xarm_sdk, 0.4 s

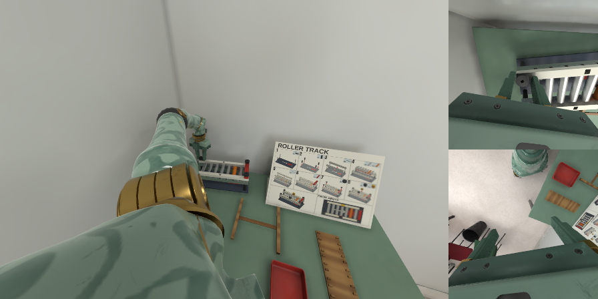R 379 -161 1318, 0 0 -100, 0 100 0, 110. L 189 799 911, 0 0 -100, 69 -72 0, 33. Base. Head 72 32. Camera 92 86 1403, 27 81 -53, 95 -31 0
right.set_servo_cartesian([379.4, -160.7, 1318.5, 180.0, 0.0, 180.0])
right.set_gripper_position(850)
left.set_servo_cartesian([188.5, 799.4, 911.0, 179.9, -0.2, 43.8])
left.set_gripper_position(255)
base.move(0.0, 0.0, 0.0)
head.move(71.7, 31.7)

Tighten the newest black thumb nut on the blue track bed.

right.set_servo_cartesian([379.1, -160.7, 1318.6, 180.0, 0.0, 180.0])
left.set_servo_cartesian([188.3, 800.1, 911.1, 179.9, -0.2, 66.1])
